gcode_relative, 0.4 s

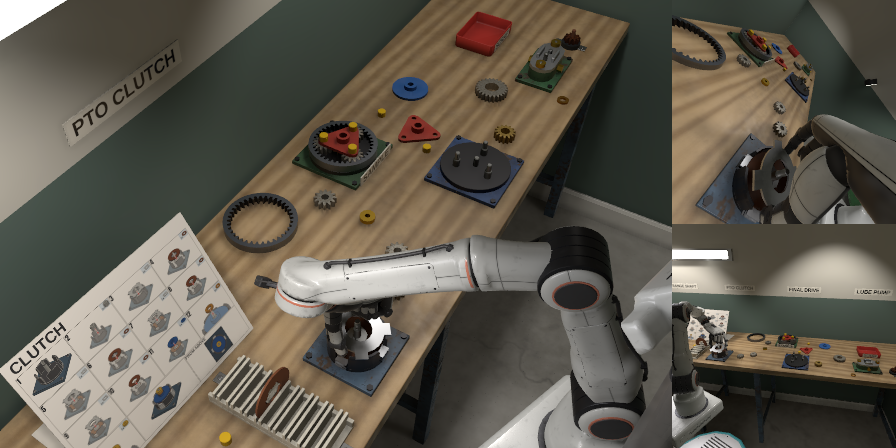R 471 227 85, -16 -7 -98, 33 -94 1, 68, tips 21 6 176, 21 126 178, 9 64 89, -15 61 79, -31 59 72. Base. Camera -159 778 1275, 53 -42 -73, -62 -78 0

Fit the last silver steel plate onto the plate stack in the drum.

G91 G1 X2.2 Y0.9 Z-11.6 A0.0 B0.0 C0.0 S52.5
